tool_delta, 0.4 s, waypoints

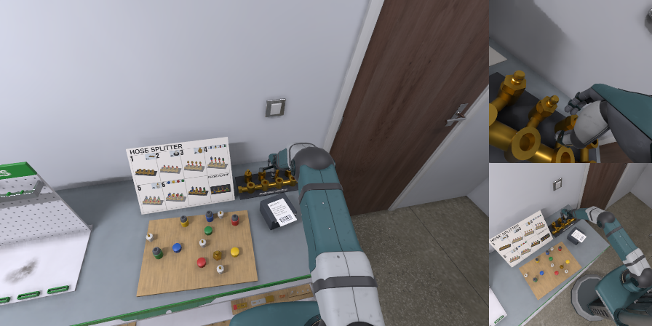R 135 859 762, 0 100 6, -3 -6 100, 41, tips 15 20 124, 24 74 126, 8 77 126. Base. Camera 928, 0 73 69, 100 0 0

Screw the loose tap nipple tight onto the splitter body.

R480509503499498500497t500500500i500500500m499496499 B500500499
